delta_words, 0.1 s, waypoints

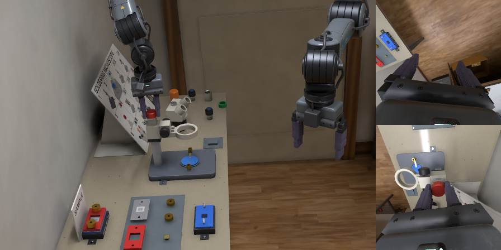R -197 812 1522, 0 100 0, -100 0 -8, 33. L 241 714 1094, 0 100 0, 80 0 -60, 94. Base. Camera 1027, -5 49 87, 100 10 0

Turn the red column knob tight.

R down 1 away 1 cw 26 close 9 L away 1 B499500500
